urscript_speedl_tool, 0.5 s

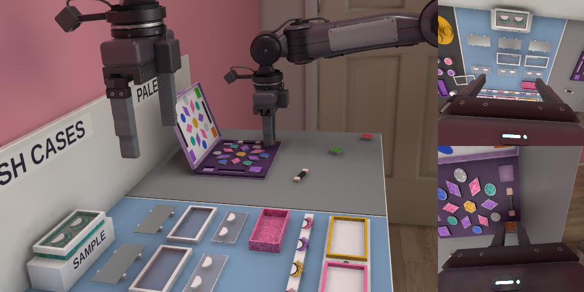R 93 367 1022, 0 100 0, 29 0 96, 23. L -99 183 566, 0 100 0, 29 0 96, 110. Base. Camera 391, -2 35 94, 100 7 0

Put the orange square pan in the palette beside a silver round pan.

speedl(in_tool([0.000, 0.000, 0.004, 0.02, 0.00, 0.00]), a=5) # right
rq_move(167) # right
speedl(in_tool([0.000, 0.000, 0.000, 0.00, 0.00, 0.00]), a=5) # left
rq_move(0) # left
set_base([0.000, 0.000, 0.000])
